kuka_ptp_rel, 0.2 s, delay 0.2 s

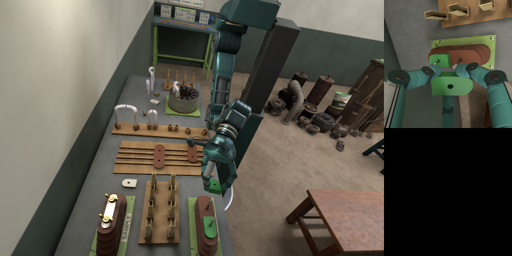R joints -106 28 114 -27 -82 -151, -7 527 199, -2 44 -90, -35 -85 -40, 39, tips 0 -21 152, 19 11 153, -35 20 152. Torso joints 662. Base. Camera 38 892 699, 10 -76 -64, -95 -25 16

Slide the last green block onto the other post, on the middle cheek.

PTP_REL {A1 0.93, A2 5.58, A3 -11.63, A4 3.23, A5 -1.40, A6 -2.96}
GRIP(24.2)
